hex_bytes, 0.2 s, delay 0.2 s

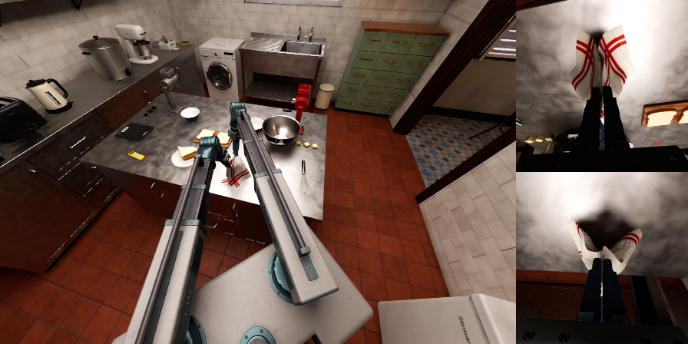R -124 680 675, -11 94 -32, 95 0 -31, 2. L -156 678 584, 13 93 34, -94 0 34, 4. Camera 827, 0 78 62, 100 0 0

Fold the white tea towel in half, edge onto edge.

7EF80C7E095F81677CF207E87ED7E16A57F3889F29
